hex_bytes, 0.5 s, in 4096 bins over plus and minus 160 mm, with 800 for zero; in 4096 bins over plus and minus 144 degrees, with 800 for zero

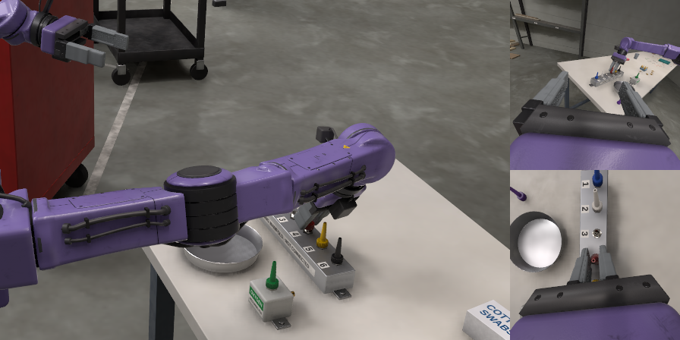R 154 756 1267, -31 85 43, 82 0 58, 19. L -229 577 1538, 95 10 -29, -29 0 -96, 94. Camera 819, 4 47 88, 100 -8 0

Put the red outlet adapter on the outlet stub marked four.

7F48197FE752802915FFC800800801800800800000
